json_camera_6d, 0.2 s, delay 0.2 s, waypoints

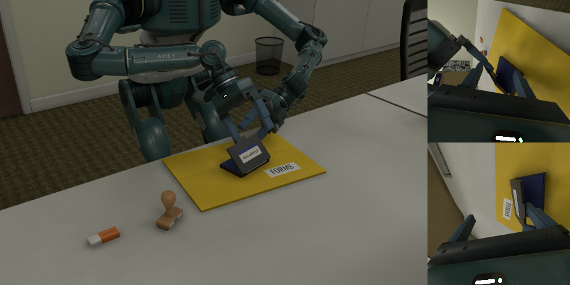R 92 -23 1019, 46 89 -2, -53 29 79, 110. L 86 -18 1102, -65 67 -36, 29 66 69, 65. Camera 584, 0 -87 -49
{"right": {"position": [0.092, -0.023, 1.019], "rotation": [-0.712, 0.349, -0.609, -0.534, 0.293, 0.793], "gripper": 0.110}, "left": {"position": [0.086, -0.018, 1.102], "rotation": [-0.699, -0.344, 0.626, 0.294, 0.660, 0.691], "gripper": 0.065}}

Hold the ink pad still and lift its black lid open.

{"right": {"position": [0.116, -0.020, 0.979], "rotation": [-0.713, 0.348, -0.609, -0.535, 0.291, 0.793], "gripper": 0.110}, "left": {"position": [0.086, -0.017, 1.103], "rotation": [-0.699, -0.346, 0.625, 0.295, 0.657, 0.694], "gripper": 0.066}}
